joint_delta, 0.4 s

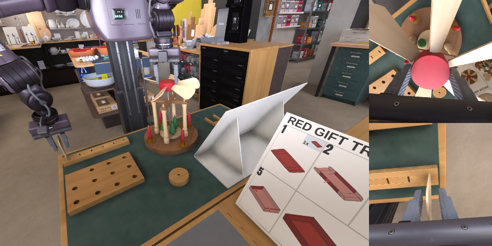R joints 52 74 -89 98 -65 -11 -68, 317 -396 85, -17 0 -98, 0 -100 0, 26. L joints 104 18 -110 108 -71 8 141, 404 27 278, 0 0 -100, 62 78 0, 63. Torso joints 886. Base. Camera 1029 -287 483, -73 46 -50, 54 84 -3

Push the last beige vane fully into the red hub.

R484484493477525496489500 L500500500501500500501490 B500500500
